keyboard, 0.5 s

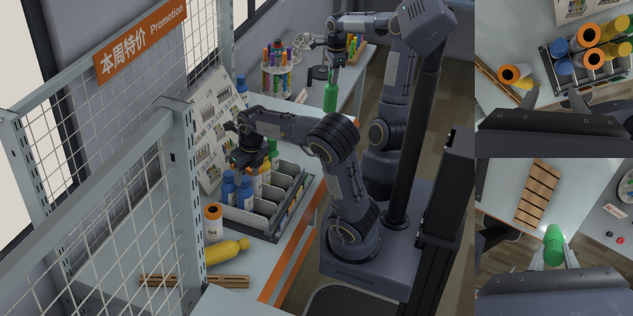R 338 1058 1750, 0 100 0, -13 0 99, 33. L 6 1054 1195, -9 99 10, 75 0 66, 58. Base. Camera 1278, -1 64 77, 100 2 0

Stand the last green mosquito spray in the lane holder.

R> a18 r20 s134 e22 x33 L> d5 f17 s95 k3 q36 l6
